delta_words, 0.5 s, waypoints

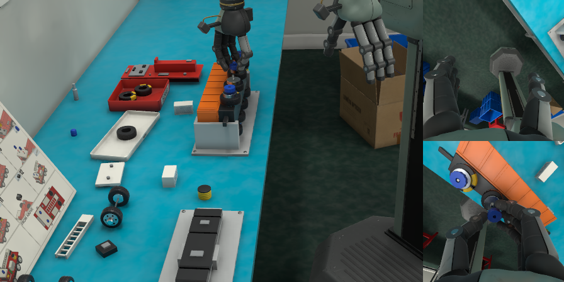R 16 629 1521, 0 100 -1, -60 0 80, 22, tips 0 -19 144, 23 12 145, 0 21 147, -23 12 145. L 237 489 1164, 0 100 0, -49 0 87, 126, tips 0 76 145, 23 -74 147, 0 -74 147, -23 -74 147. Base. Camera 808, -3 49 87, 100 7 0

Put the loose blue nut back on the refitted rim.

R left 7 down 11 near 9 tipaway 0 close 14t500506498i500500500m500487496r500500500 L right 0 B499500500
